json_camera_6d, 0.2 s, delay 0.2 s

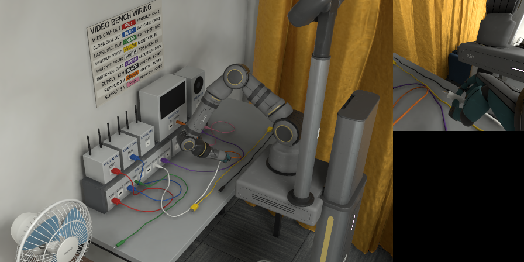R 105 117 1934, 22 38 90, 93 19 -31, 2, tips 14 27 90, 16 47 92, 6 37 53. Base. Camera 1174, 0 -85 -52
{"arm": {"position": [0.105, 0.117, 1.934], "rotation": [0.292, -0.906, 0.306, 0.930, 0.194, -0.313], "gripper": 0.002, "thumb": [0.014, 0.027, 0.090], "index": [0.016, 0.047, 0.092], "middle": [0.006, 0.037, 0.053]}, "base": [0.000, 0.000, 0.000]}

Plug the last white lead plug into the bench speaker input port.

{"arm": {"position": [0.116, 0.049, 1.960], "rotation": [0.042, -0.936, 0.349, 0.999, 0.029, -0.042], "gripper": 0.000, "thumb": [0.016, 0.039, 0.085], "index": [0.018, 0.036, 0.085], "middle": [0.005, 0.038, 0.053]}, "base": [0.000, 0.000, 0.000]}
